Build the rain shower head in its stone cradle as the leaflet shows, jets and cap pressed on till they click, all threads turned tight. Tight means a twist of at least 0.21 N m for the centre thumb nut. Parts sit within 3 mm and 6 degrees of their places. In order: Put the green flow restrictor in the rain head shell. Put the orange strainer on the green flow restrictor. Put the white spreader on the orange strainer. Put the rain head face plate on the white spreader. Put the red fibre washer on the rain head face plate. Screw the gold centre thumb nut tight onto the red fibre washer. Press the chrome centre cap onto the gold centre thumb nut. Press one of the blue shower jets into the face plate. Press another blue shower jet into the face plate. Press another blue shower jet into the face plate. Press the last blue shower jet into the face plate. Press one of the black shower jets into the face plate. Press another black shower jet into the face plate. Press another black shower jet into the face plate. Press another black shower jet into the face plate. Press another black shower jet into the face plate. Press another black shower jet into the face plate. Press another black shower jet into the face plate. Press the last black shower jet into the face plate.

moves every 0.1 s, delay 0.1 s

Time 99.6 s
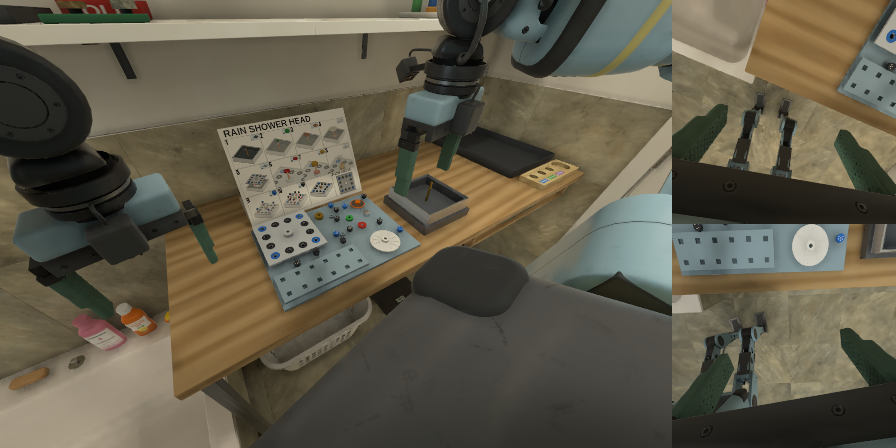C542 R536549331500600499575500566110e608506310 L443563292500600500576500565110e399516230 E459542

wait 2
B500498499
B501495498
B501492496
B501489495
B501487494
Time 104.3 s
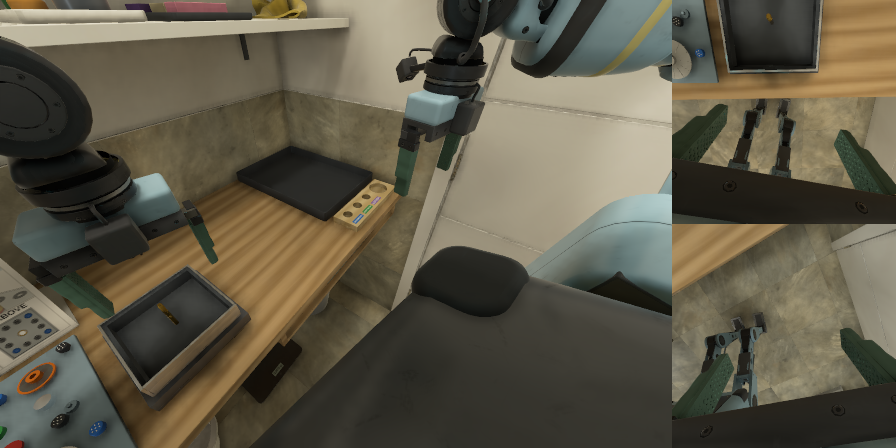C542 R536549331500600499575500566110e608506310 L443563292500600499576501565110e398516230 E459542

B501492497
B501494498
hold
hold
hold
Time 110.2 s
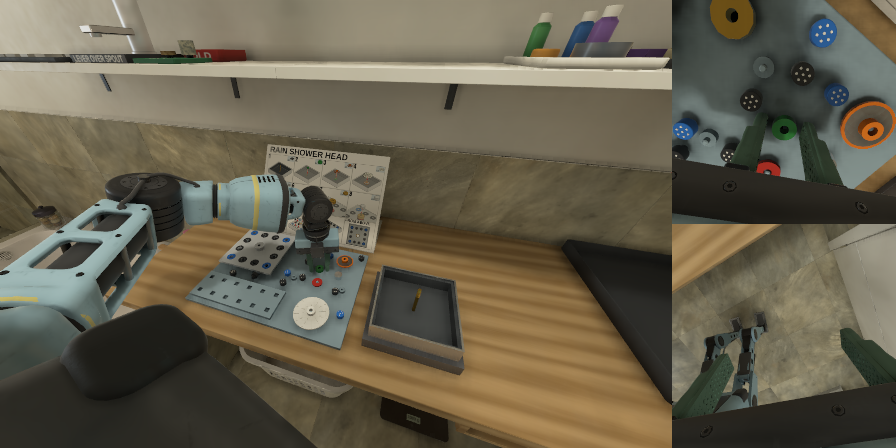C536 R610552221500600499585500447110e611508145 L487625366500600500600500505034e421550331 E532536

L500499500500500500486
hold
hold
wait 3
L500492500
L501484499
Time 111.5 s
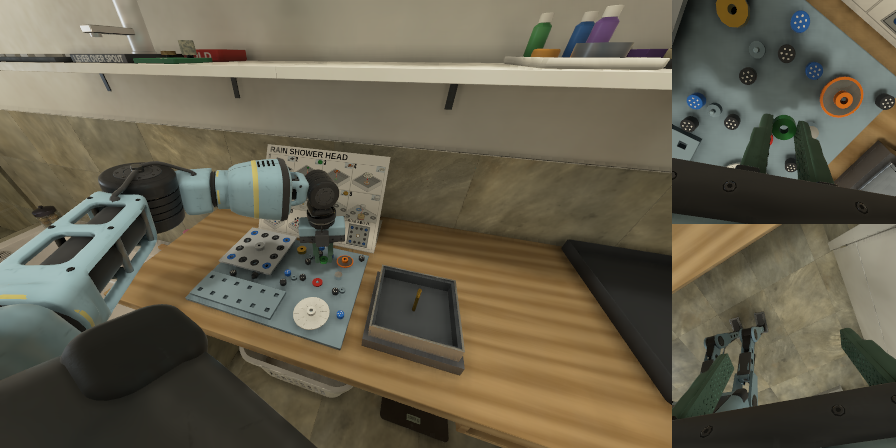C536 R610551221500600499585500447110e612508145 L492612362500600500600500503023e423545332 E532536

L541485475500508500500
L542487475500509500500
L541487475500510500500
L541486475500510500500e535492500
L541486474500509500500e537491498
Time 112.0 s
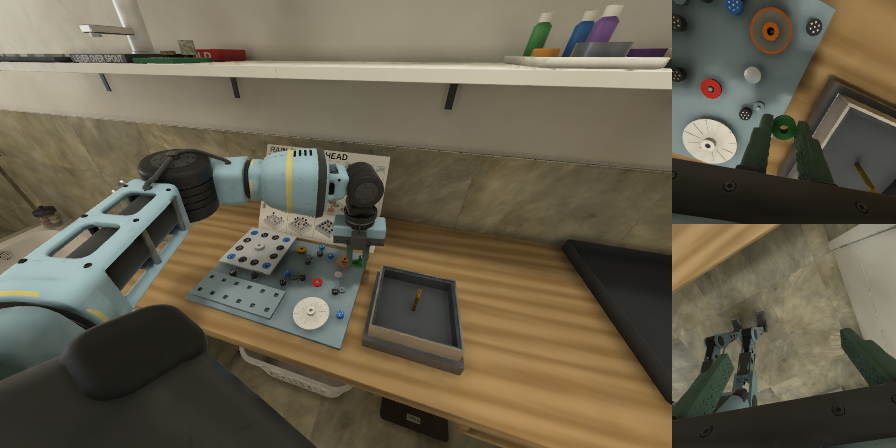C536 R610551221500600499585500447110e611508145 L516603348499600500599501485023e443540334 E532536

L542487474500509499500e538491496
L541487475500508499500
L538489477500506500500
L534491480500504500500
L526495485
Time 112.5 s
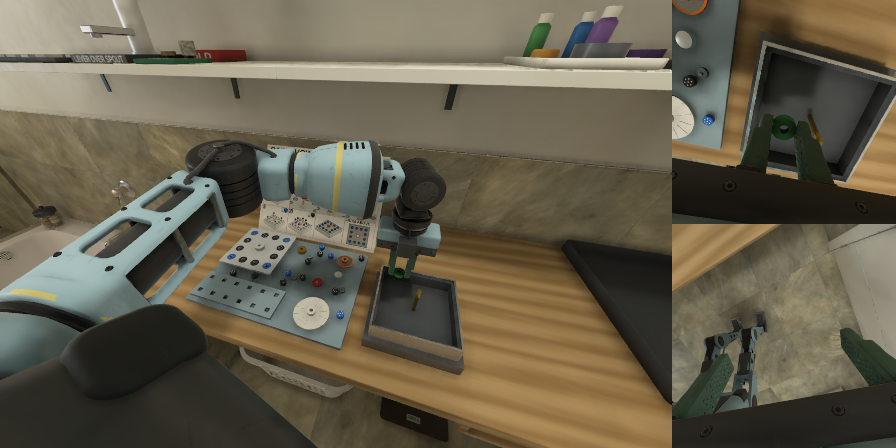C536 R610552221500600499585500447110e611508145 L538596335500600500596500471023e463537331 E532536

L517499489
L508500495
L503500499
L500500500500501500500
hold
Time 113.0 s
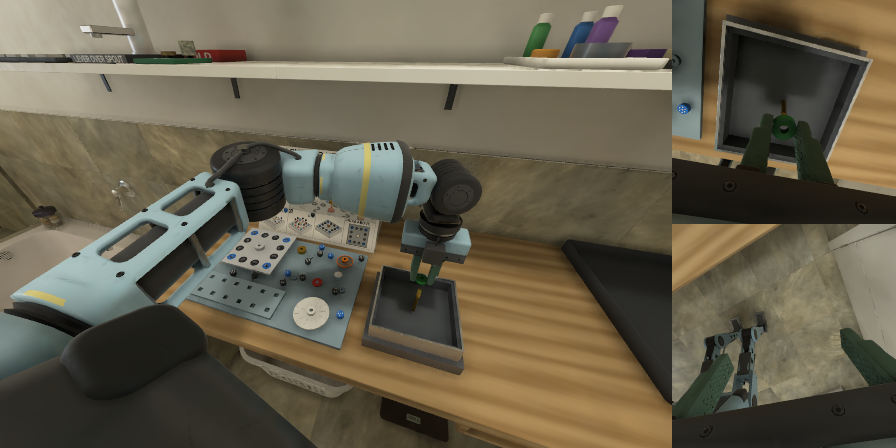C536 R610552221500600499585500447110e611508145 L544596331500600500595500470023e467537329 E532536

L500500500
L500501500
L500504498
L500509496
L500511495
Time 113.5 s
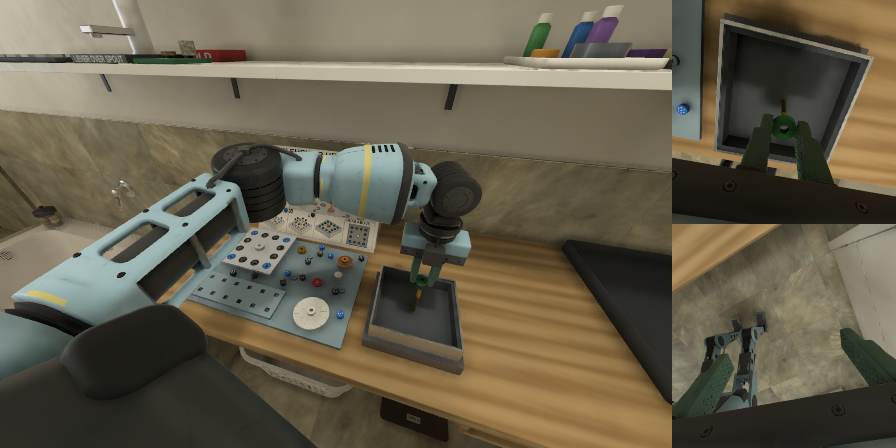C536 R610552221500600499585500447110e612508145 L544597330500600500595500469023e467538329 E532536

L499510496
L499508498
L500508499
L500511500e501502500
L500515500
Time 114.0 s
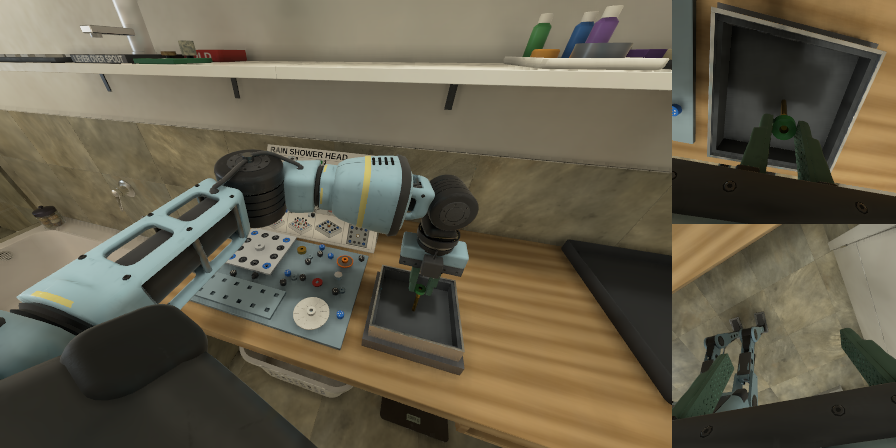C536 R610552221500600499585500447110e611508145 L544603329500600500595500469023e468540329 E532536

L500521500
L500526500
L500528500
L500525500
L500519500
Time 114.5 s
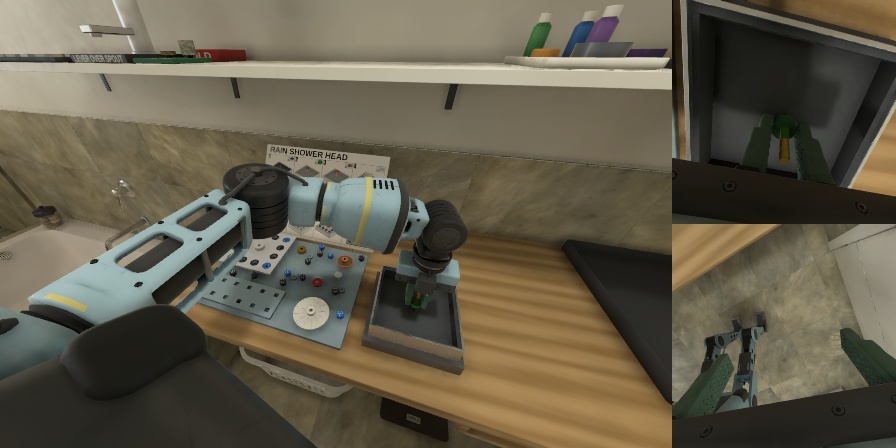C536 R610552221500600499585500447110e611508145 L544615329500600500595500469023e468546329 E532536

L500513500
L500506500
hold
hold
L500501500499500500510
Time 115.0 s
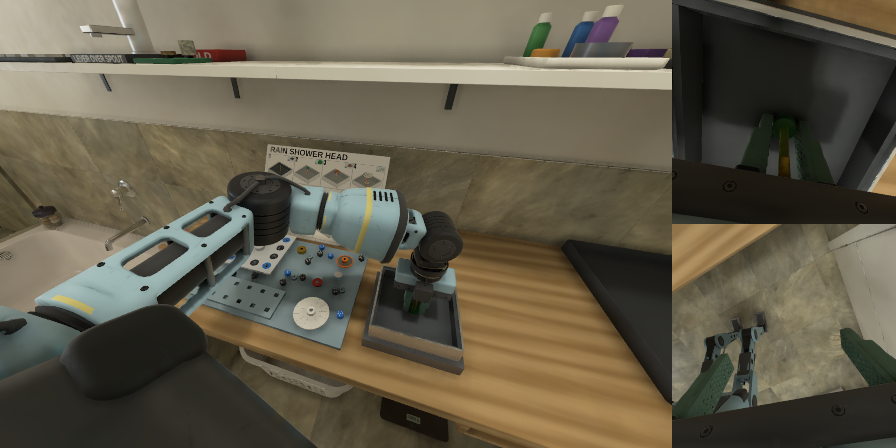C536 R610552221500600499585500447110e611508145 L544619329500600501595500469023e468549329 E532536

L500501500500500500509
hold
L500500500500500500500
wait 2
L500488500e499490501
L500476500
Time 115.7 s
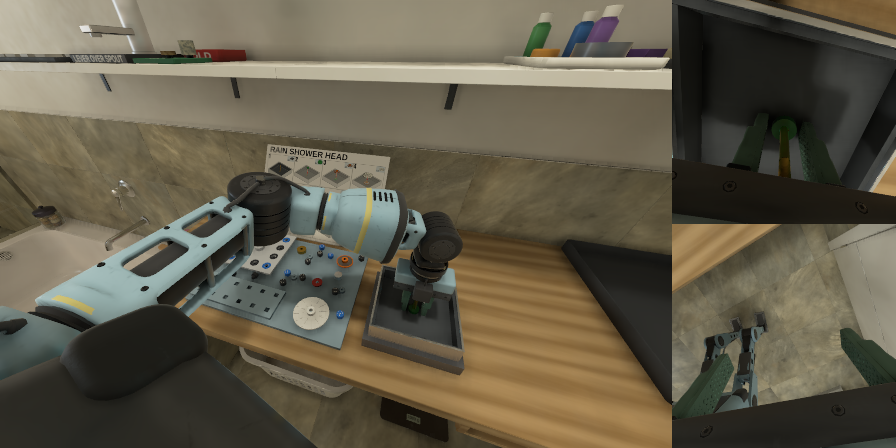C536 R610552221500600499585500447110e611508145 L544619329500600500595500469032e468549329 E532536

L500469500
L500468500
L500467500
L498468501500500500497
L490478511e489487502
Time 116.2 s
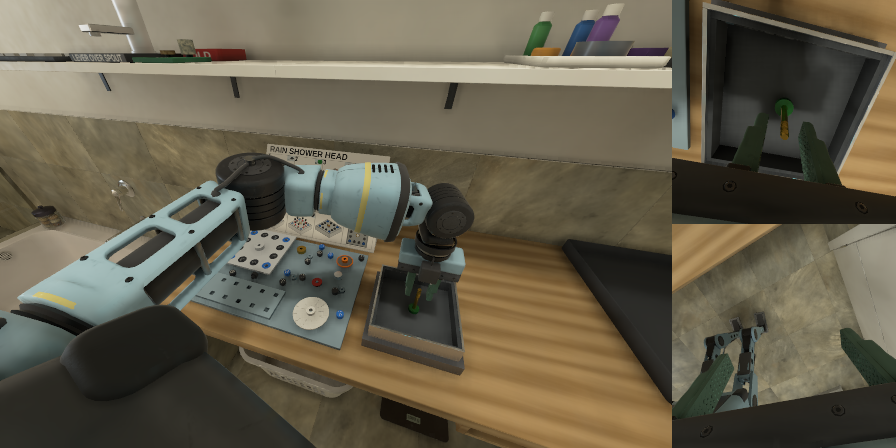C536 R610551221500600499585500447110e611508145 L544603329500600500595500469032e467541329 E532536

L480491523e480493505
L470504534e473501507
L465513539500499501500e470506507
L464515541
L465518540
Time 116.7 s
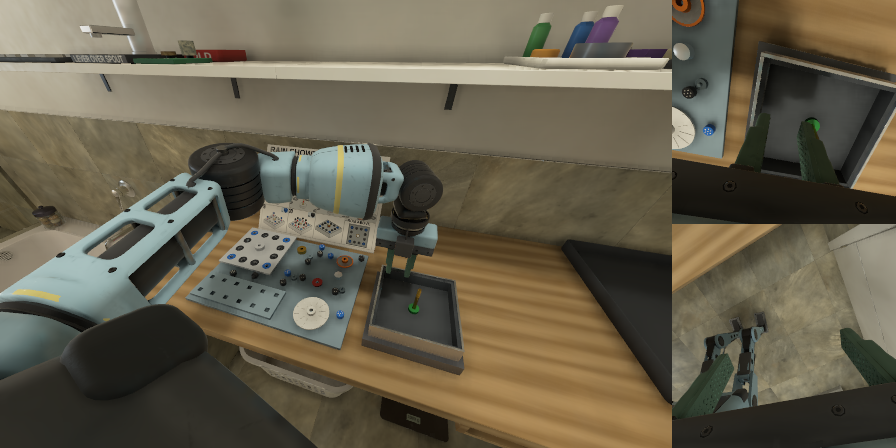C536 R610552221500600499585500447110e612509145 L530601344499600500595501470029e453540333 E532536

L465517540500499500500
L464517540
L465517539e482507502
L469518536
L476518527
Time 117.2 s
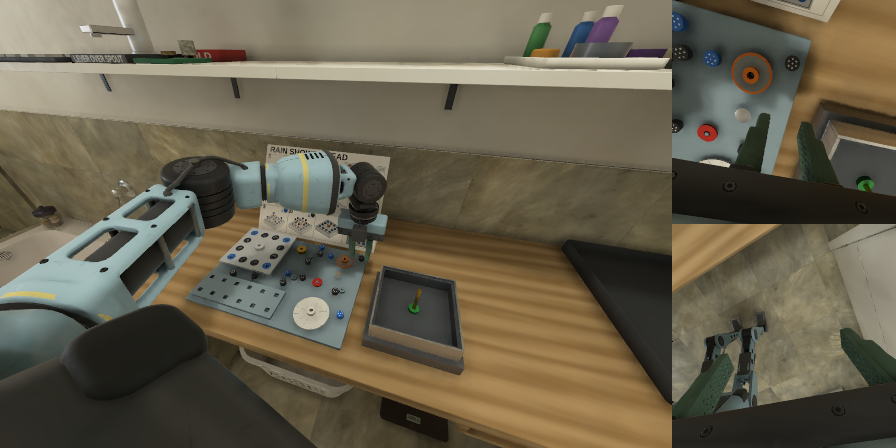C536 R610552221500600499585500447110e612508145 L513610364499600500596501471029e443544334 E532536

L485517517
L493510509
L498504503
hold
hold
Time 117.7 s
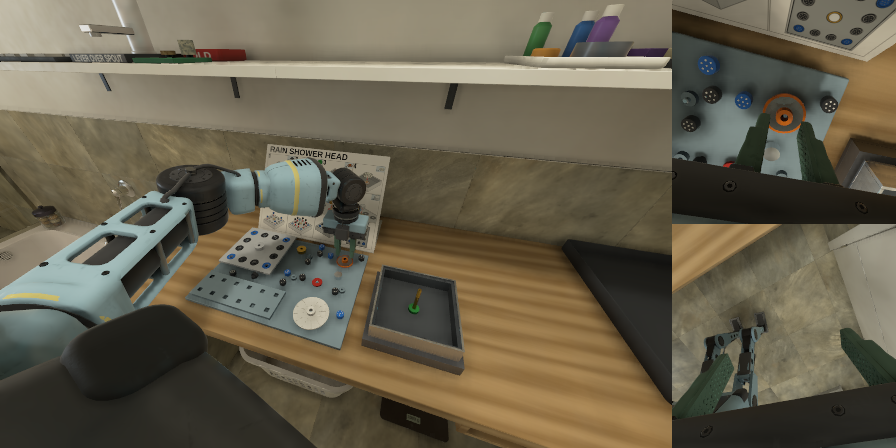C536 R610551221500600499585500447110e611508145 L505616372499600500596501471029e440548334 E532536

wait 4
L501500500
hold
hold
hold
L499507500
L499513500
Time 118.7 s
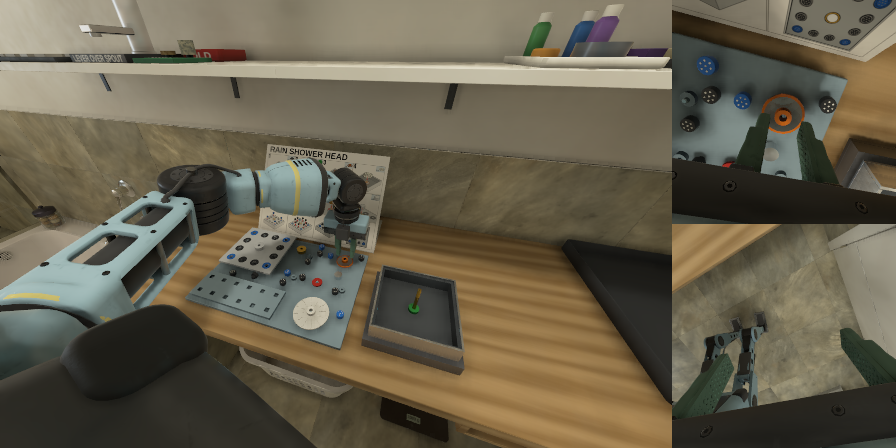C536 R610551221500600499585500447110e611508145 L506616372499600500596501471029e440548334 E532536

L499515500
L500512500
L500507499
hold
hold
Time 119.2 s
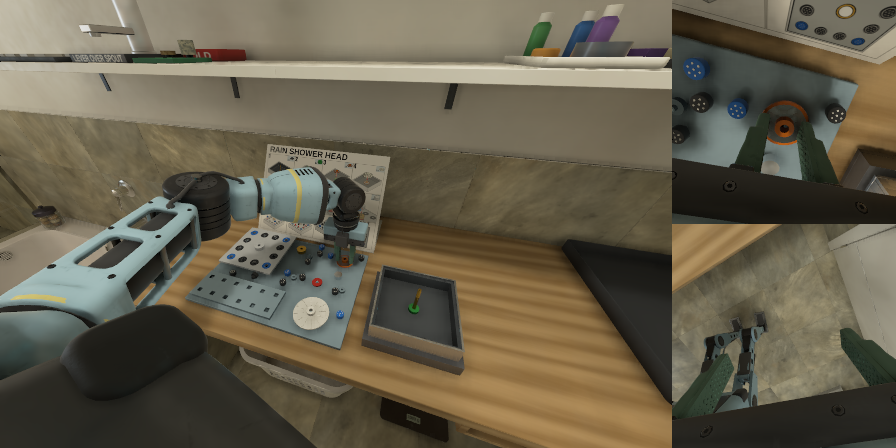C536 R610551221500600499585500447110e611508145 L505622372499600500596501471029e441551334 E532536

L500500500500500500486
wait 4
L500500500500500500496
hold
hold
L500493500
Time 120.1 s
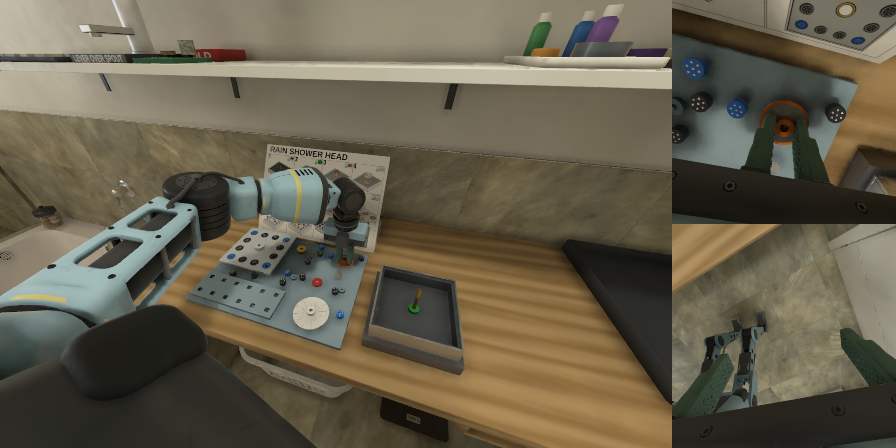C536 R610551221500600499585500447110e611508145 L505622372499600500596501471018e441551334 E532536

L501484499
L505476495e499486500
L511472488e502484500
L520473477e508486500
L527478469e513488500
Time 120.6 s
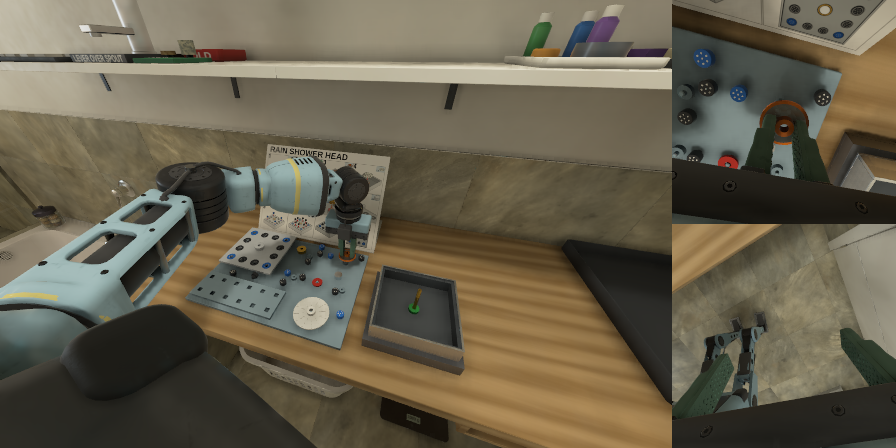C536 R610551221500600499585500447110e611508145 L508613370500600500596501471018e441546334 E532536

L532481465e517489499
L533484463e521492499
L533484463499500500500e524492498
L532486463e525493497
L533484463e526491495
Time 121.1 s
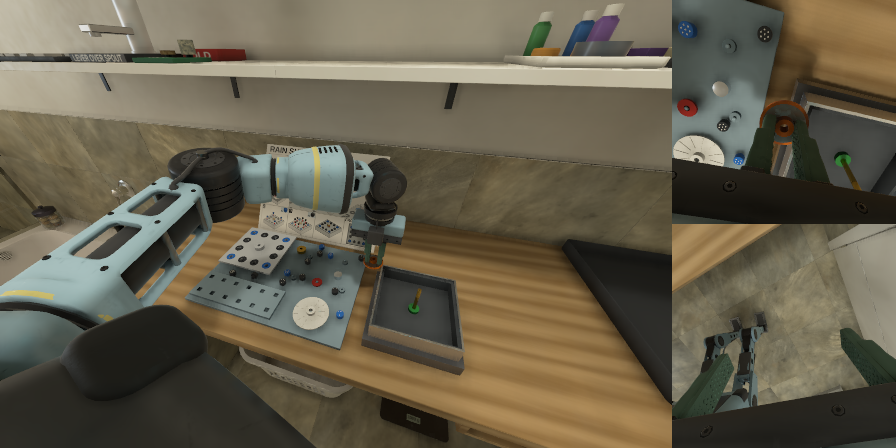C536 R610551221500600499585500447110e611508145 L526602349499600500596501471018e453539333 E532536

L532486463500501500500e528492494
L530488466e527493493
L527493470e525496493
L520499478e519499494
L512507486e512502496
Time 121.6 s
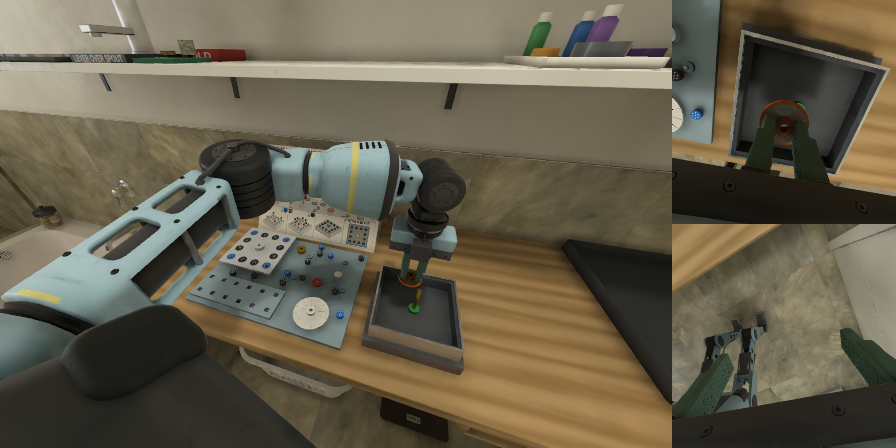C536 R610551221500600499585500447110e611508145 L541596332499600500595501470018e464536330 E532536

L506506494e506502498
hold
L500500500
hold
hold
L499502500
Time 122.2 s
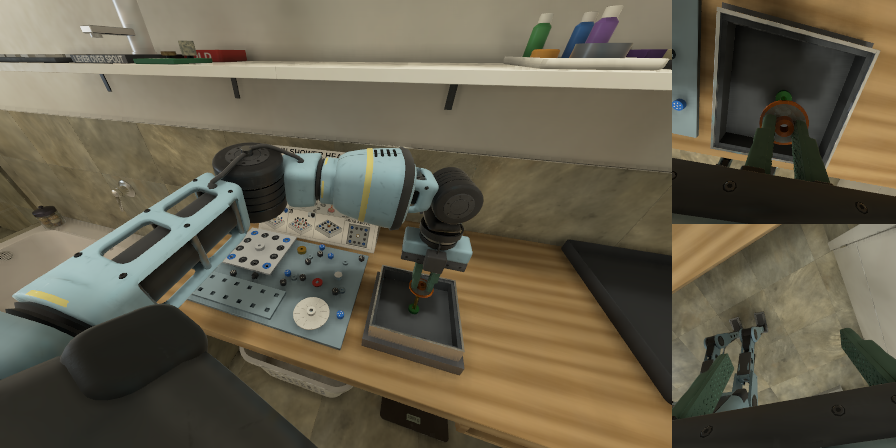C536 R610552221500600499585500447110e612508145 L544598329499600500595501470018e468538329 E532536

L499504500
L500506500
L500507500
L500510500
L500513500
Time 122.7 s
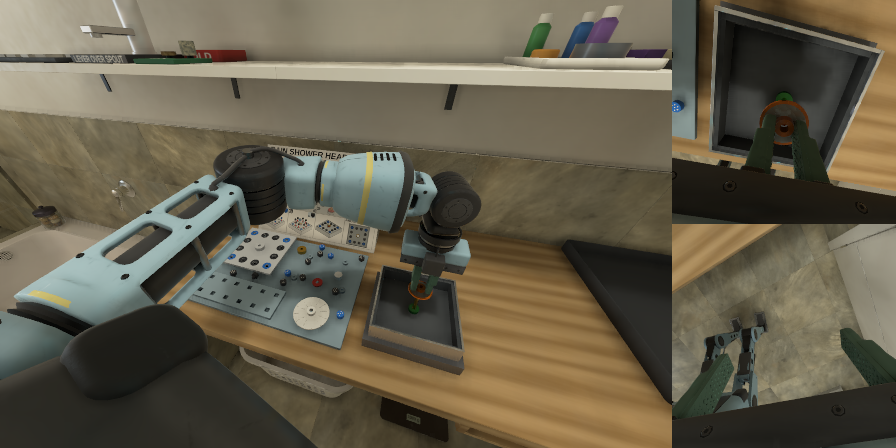C536 R610552221500600499585500447110e612508145 L544600329499600500595501470018e468539329 E532536

L500519500
L500523500
L500525500
L500522500
L500517500
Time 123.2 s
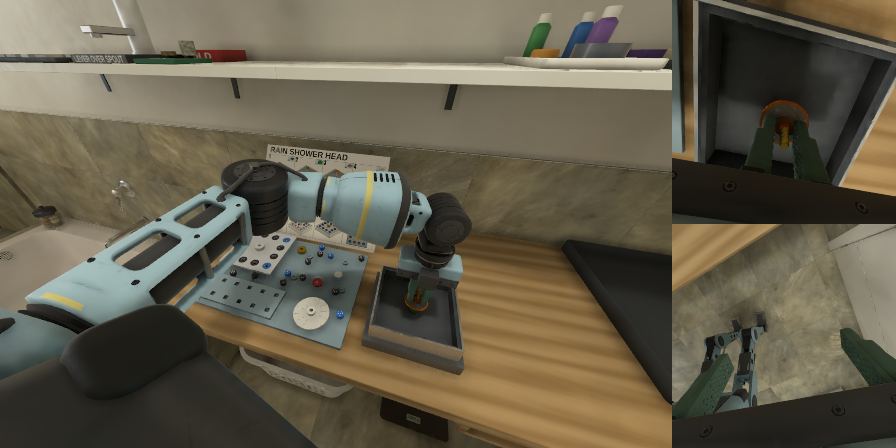C536 R610552221500600499585500447110e612508145 L544611329499600500595501470018e468545329 E532536

L500511500
L500506500
hold
hold
L500500500500500500510
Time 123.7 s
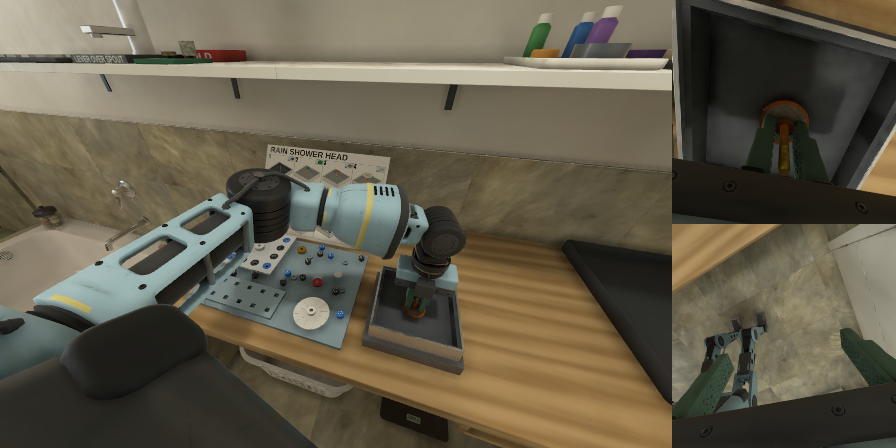C536 R610552221500600499585500447110e612508145 L544616329499600500595501470018e469548329 E532536

L500500500500500500509
hold
hold
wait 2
L500484500e499489501
L500468500e498480501
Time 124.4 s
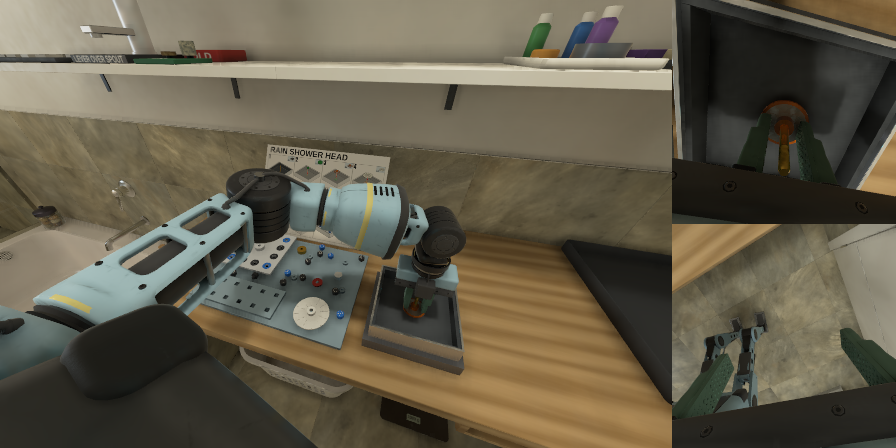C536 R610552221500600499585500447110e611508145 L544616328499600500595501470027e469548329 E532536

L500459500e497478500
L498460499500500500504e496480500
L487473500e486485503
L474488500
L462501502
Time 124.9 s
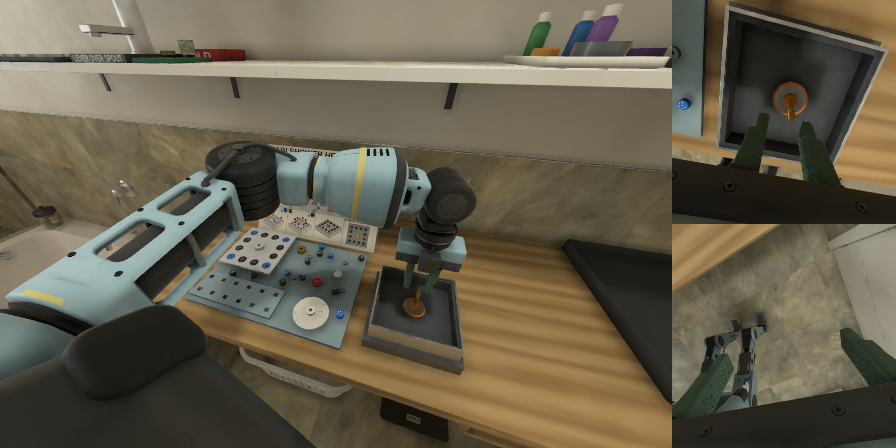C536 R610551221500600499585500447110e611508145 L540597329499600500595501470031e465537330 E532536

L455510501
L452514501
L452514501e453505504
L453514501e454504501
L453514500500499501500e455505498
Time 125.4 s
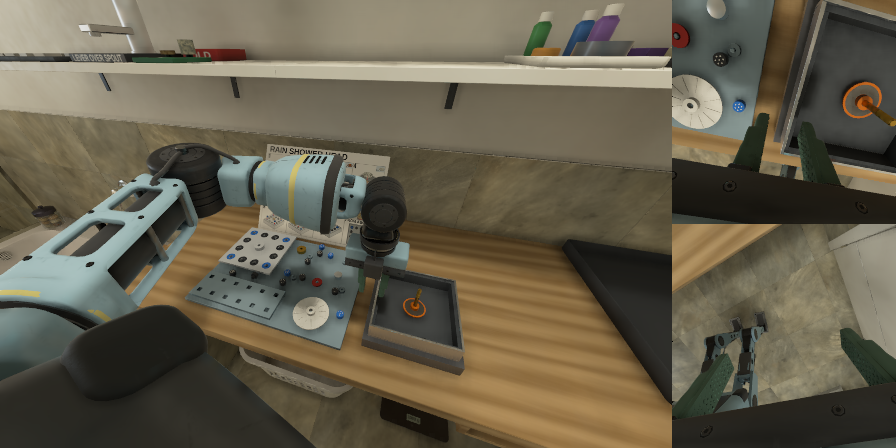C536 R610551221499600499585500447110e611508145 L515603329500600500595500470031e442539333 E532536

L453514500e454506495
L453515501e454507492
L455516501e455507490
L460516501e460507489
L471516500e471507491
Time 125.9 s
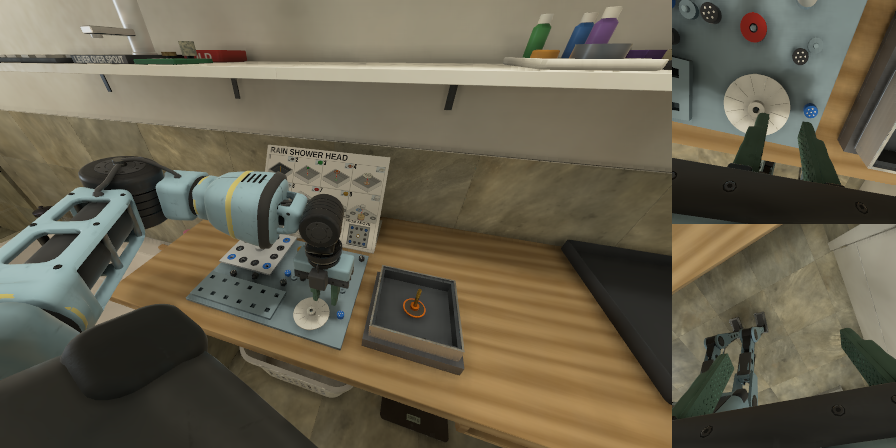C536 R610552221500600499585500447110e612508145 L491611329499600500596501471031e418543331 E532536

L482515500e482506494
L491510500
hold
hold
hold
L501507501
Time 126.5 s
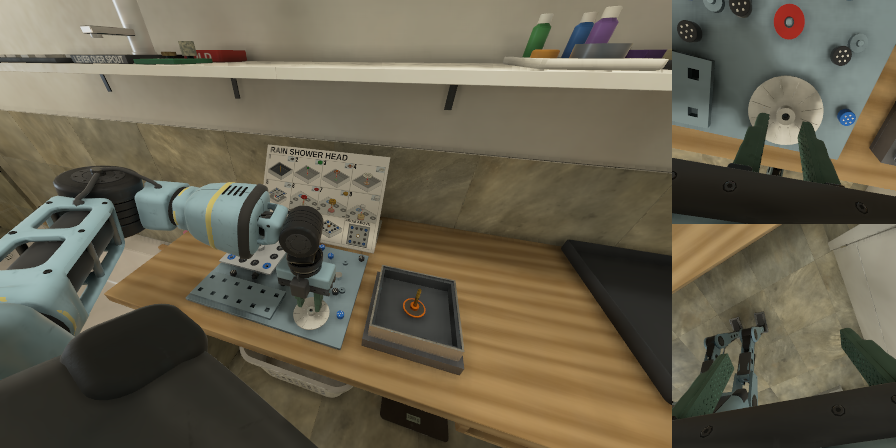C536 R610552221500600499585500447110e612509145 L484617329499600500596501471031e409545328 E532536

L502513501
L502515500
L501511501
L500507500
L500502500500500499500
